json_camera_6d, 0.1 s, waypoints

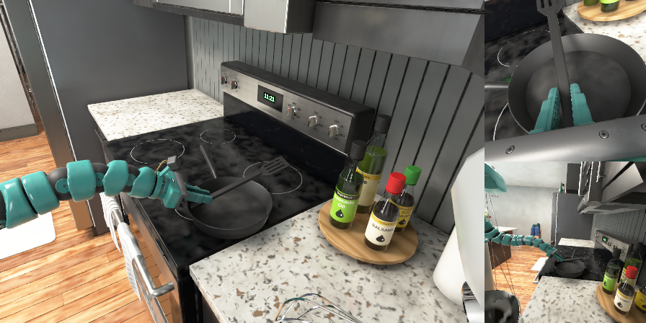R -100 96 820, 81 26 52, 36 47 -80, 17. Camera 561, 3 -87 -50
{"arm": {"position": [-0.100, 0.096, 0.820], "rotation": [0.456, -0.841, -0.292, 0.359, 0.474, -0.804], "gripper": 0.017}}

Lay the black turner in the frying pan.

{"arm": {"position": [-0.094, 0.059, 0.801], "rotation": [0.457, -0.840, -0.292, 0.357, 0.475, -0.805], "gripper": 0.000}}
